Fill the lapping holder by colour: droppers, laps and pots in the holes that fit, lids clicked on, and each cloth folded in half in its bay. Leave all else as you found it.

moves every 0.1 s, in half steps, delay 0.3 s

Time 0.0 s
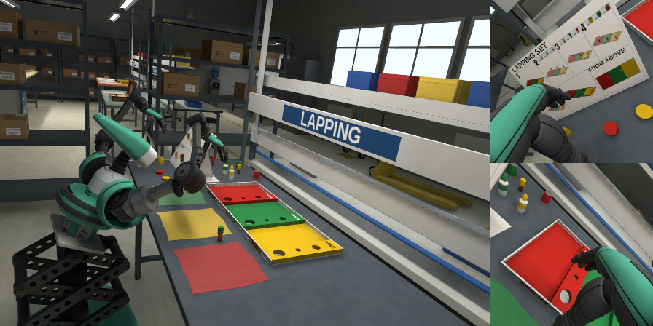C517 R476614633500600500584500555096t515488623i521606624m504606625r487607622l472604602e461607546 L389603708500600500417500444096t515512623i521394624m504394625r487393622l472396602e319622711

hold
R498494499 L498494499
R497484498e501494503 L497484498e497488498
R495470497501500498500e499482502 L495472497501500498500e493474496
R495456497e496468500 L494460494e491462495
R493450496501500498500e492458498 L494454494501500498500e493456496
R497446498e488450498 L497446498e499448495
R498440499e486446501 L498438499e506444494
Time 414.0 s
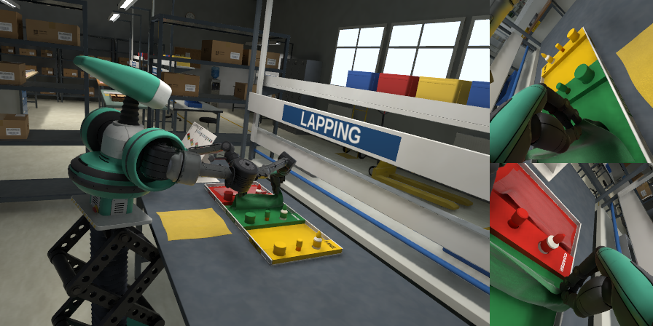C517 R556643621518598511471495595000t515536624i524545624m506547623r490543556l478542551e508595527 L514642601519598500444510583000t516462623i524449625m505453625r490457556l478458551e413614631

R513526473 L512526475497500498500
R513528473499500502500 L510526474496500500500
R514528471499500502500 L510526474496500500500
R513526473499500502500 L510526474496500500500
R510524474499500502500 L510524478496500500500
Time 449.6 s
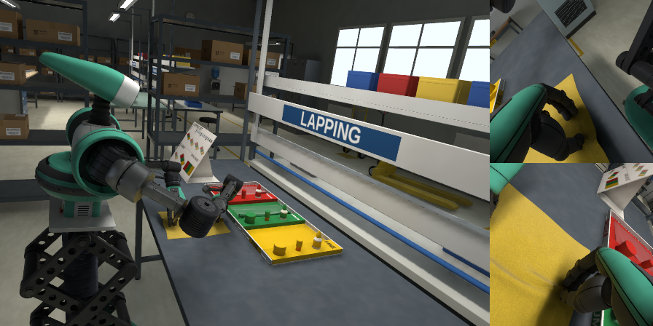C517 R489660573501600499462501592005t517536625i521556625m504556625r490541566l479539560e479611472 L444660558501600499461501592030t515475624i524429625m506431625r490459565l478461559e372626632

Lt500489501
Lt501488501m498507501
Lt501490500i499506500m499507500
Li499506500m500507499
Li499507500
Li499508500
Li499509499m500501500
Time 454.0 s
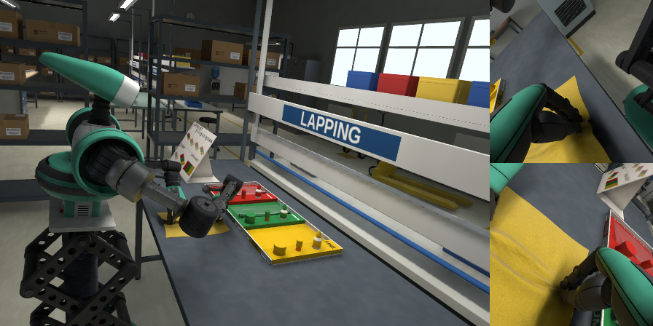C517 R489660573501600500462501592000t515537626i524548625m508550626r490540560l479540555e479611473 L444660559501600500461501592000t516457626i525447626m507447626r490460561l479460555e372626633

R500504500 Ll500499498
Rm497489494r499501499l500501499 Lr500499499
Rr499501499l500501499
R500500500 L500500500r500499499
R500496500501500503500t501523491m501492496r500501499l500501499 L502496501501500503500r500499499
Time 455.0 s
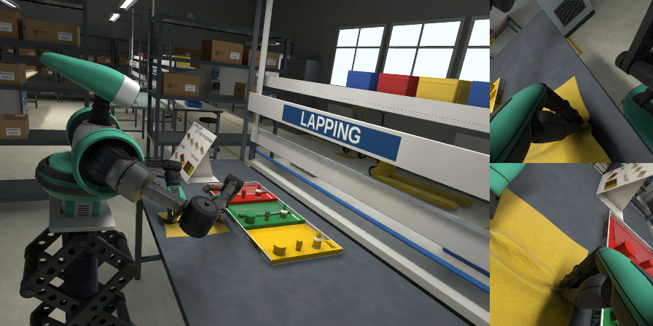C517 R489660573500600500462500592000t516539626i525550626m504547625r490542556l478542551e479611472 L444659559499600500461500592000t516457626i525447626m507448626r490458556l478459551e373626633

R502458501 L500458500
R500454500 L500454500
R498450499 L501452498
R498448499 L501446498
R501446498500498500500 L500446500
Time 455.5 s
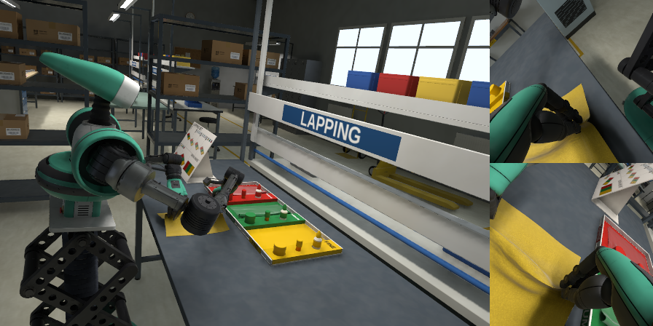C517 R489651573500600500462500592000t516539626i525550626m504547625r490543556l478542551e480608472 L444651559500600500461500592000t516457626i525447626m507448626r490457556l478459551e375624633

R501446498 L500446500
R500446500 L500446500
R500448500 L500448500
R500448500e508474502 L500450500
R500452500 L500454500
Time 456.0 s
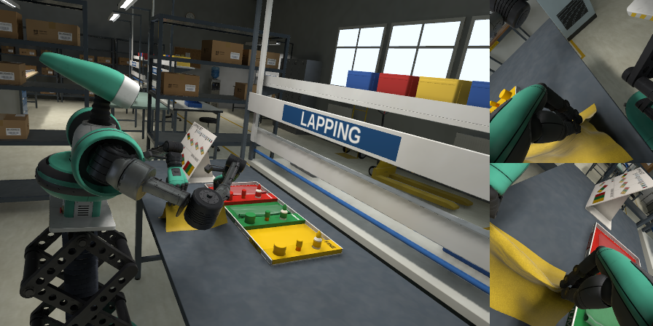C517 R489638573500600500461500592000t516539626i525550626m504547625r490543556l478542551e482603473 L444638559500600500461500592000t516457626i525447626m507448626r490457556l478459551e380620634

R500458500 L500456500
R500466500 L500464500
R500470500 L500470500
R498478499 L500480500
R498486499 L500488500
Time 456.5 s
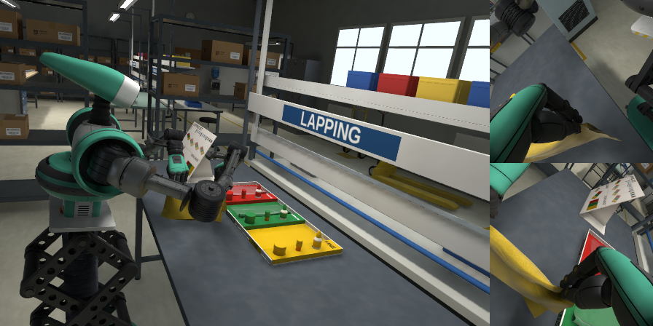C517 R489625573500600500461500592000t516539626i525550626m504547625r490543556l478542551e484597474 L444624559500600500461500592000t516457626i525447626m507448626r490457556l478459551e387616635

L500494500
hold
hold
hold
hold
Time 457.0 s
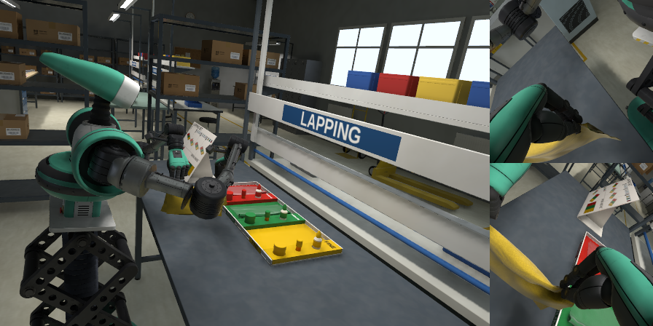C517 R489621573499600500461500592000t516539626i525550626m504547625r490543556l478542551e484596474 L444620559499600500461500592000t516457626i525447626m507448626r490457556l478459551e388615635

hold
R500498500
hold
hold
hold
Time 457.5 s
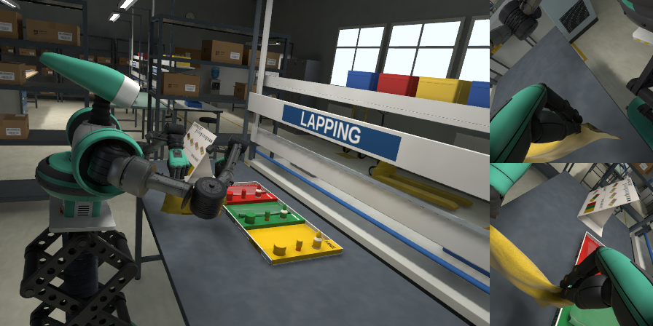C517 R489621573499600500461500592000t516539626i525550626m504547625r490543556l478542551e484596474 L444620559499600500461500592000t516457626i525447626m507448626r490457556l478459551e388615635

hold
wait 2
B500498501
B500489505
B501476512
B502462519
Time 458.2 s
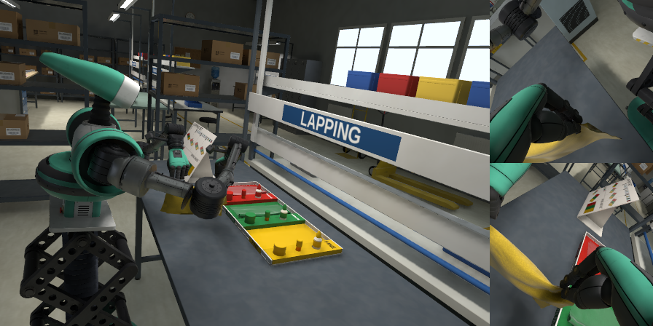C517 R489621573499600500461500592000t516539626i525550626m504547625r490543556l478542551e484596474 L444620559499600500461500592000t516457626i525447626m507448626r490457556l478459551e388615635

B502452524
B502445527
R502500497 L502500497502500501500 B503444528
B503448526
B502457522
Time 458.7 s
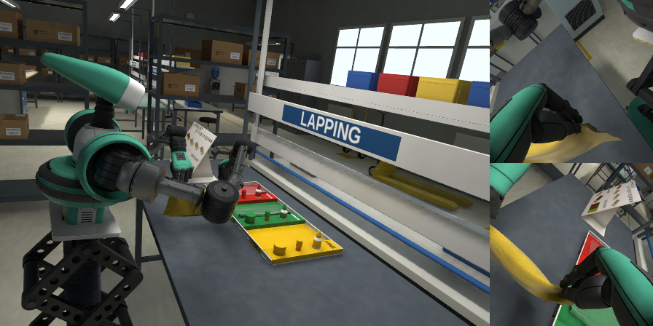C517 R496621564499600500455500589000t516539626i525550626m504547625r490543556l478542551e497596465 L452621547499600500455500589000t516457626i525447626m507448626r490457556l478459551e391615619

L498500503 B501468517
B501482510
B503490505
B507485507
B514471515
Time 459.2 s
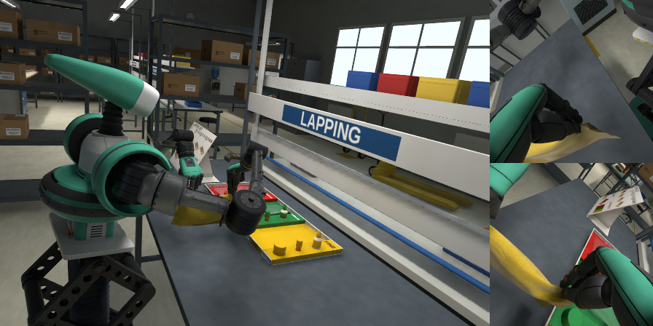C517 R504621554499600500449499586000t516539626i525550626m504547625r490543556l478542551e511596457 L461621534499600500449499586000t516457626i525447626m507448626r490457556l478459551e395614602

B521458522
B524453524
B522455522
B516467517
B508483510
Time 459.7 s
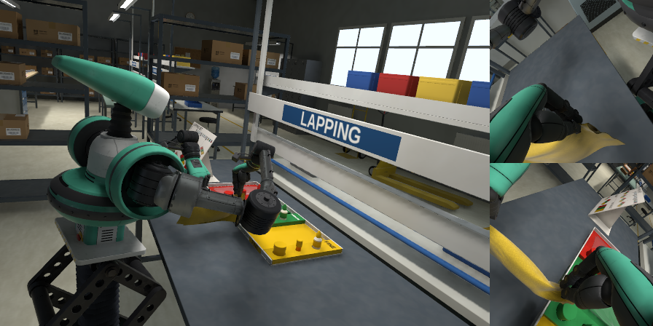C517 R514621553500600500444500583000t516539626i525550626m504547625r490543556l478542551e528596456 L473620530499600500444500583000t516457626i525447626m507448626r490457556l478459551e404614595

hold
hold
hold
hold
hold
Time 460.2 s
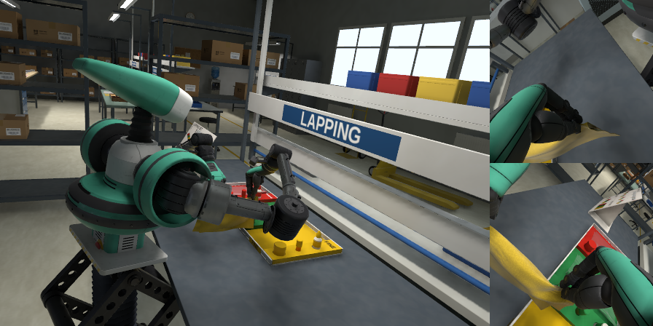C517 R520621552499600500441500581000t516539626i525550626m504547625r490543556l478542551e537596455 L479620528499600500442500581000t516457626i525447626m507448626r490457556l478459551e409614590

hold
hold
hold
hold
hold
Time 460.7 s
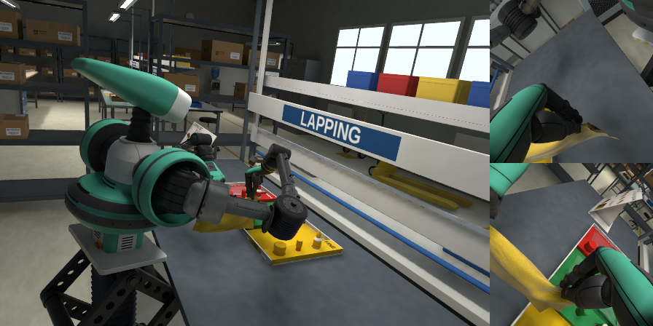C517 R521621552499600500442500581000t516539626i525550626m504547625r490543556l478542551e537596455 L480621528499600500442499581000t516457626i525447626m507448626r490457556l478459551e409614590

hold
hold
hold
hold
hold
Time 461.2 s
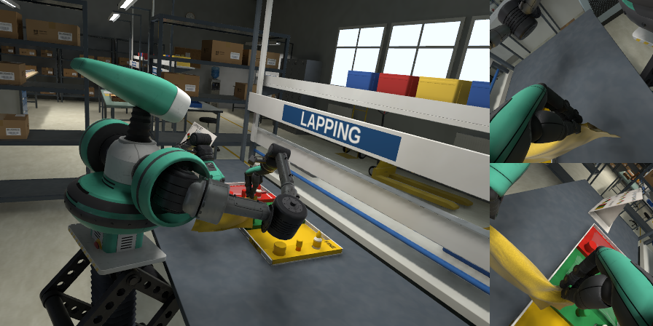C517 R521621552499600500442500581000t516539626i525550626m504547625r490543556l478542551e537596455 L480621528499600500442500581000t516457626i525447626m507448626r490457556l478459551e409614590

hold
hold
hold
hold
hold
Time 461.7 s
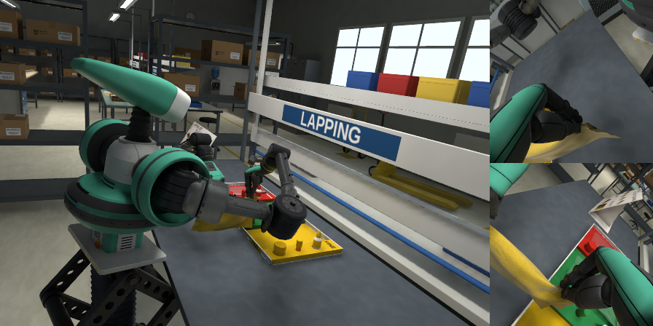C517 R521621552499600500442500581000t516539626i525550626m504547625r490543556l478542551e537596455 L480621528499600500442500581000t516457626i525447626m507448626r490457556l478459551e409614590

hold
hold
hold
R501500498
R507498495 L506498497
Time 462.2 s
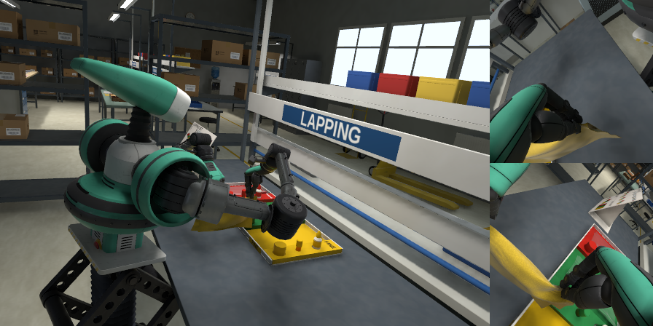C517 R521621552499600500442500581000t516539626i525550626m504547625r490543556l478542551e537596455 L480621528499600500442500581000t516457626i525447626m507448626r490457556l478459551e409614590

R517496491503502499500 L516496493501500498500
R528494488504504498500 L528494488502500497500
R538494482505506496500 L536494486503500495500
R549492479506508494500 L546492485503498495500
R555492476507508495500 L554492482503498495500
R559492478507508495500 L558490483504500493500
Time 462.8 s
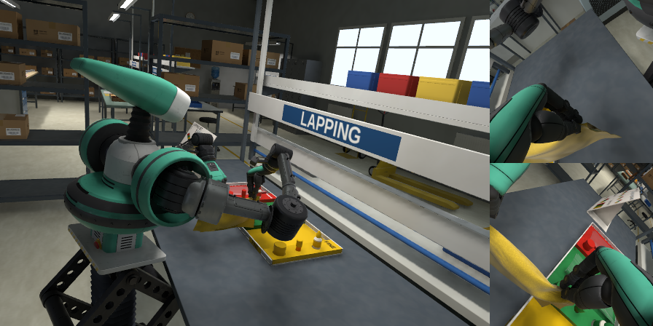C517 R525620550501600502443499582000t516539626i525550626m504547625r490543556l478542551e538596452 L484620527501600501442500581000t516457626i525447626m507448626r490457556l478459551e414614589

R560492479506508494500 L560492484504500493500
R562494480506510494500 L559494485504500493500
R561496482506510494500 L558496487504498493500
R560496484507510492500 L557496489504498493500
R559498485507510492500 L559496490503500495500
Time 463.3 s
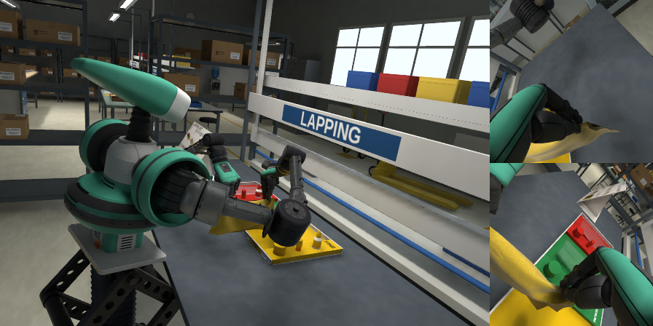C517 R539619545506600507449497586000t516539626i525550626m504547625r490543556l478542551e539596444 L498618522505600504441500581000t516457626i525447626m507448626r490457556l478459551e427612585

R562500487506510494500 L560498492503500495500
R564500488506510494500e501492487 L560500492504500493500
R565500491506510494500 L560500495504500493500
R564500493506512494500 L560500495503500495500
R560502495506512494500 L561500498503500495500
